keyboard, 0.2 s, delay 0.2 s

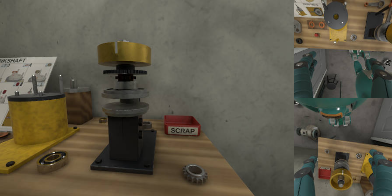R -47 -125 111, 0 100 0, -100 0 -9, 126, tips 0 -75 146, 12 74 147, -12 74 147. L -279 -141 211, 0 100 0, 99 0 -12, 126, tips 0 75 145, 12 -74 147, -12 -74 147. Base. Head -5 8. Camera 171, 0 14 99, 100 0 0

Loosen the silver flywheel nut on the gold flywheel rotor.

R> w8 e17 x19 thumb 0 4 0 index 0 -4 0 middle 0 -4 0 L> x18 thumb 0 -4 0 index 0 3 0 middle 0 3 0
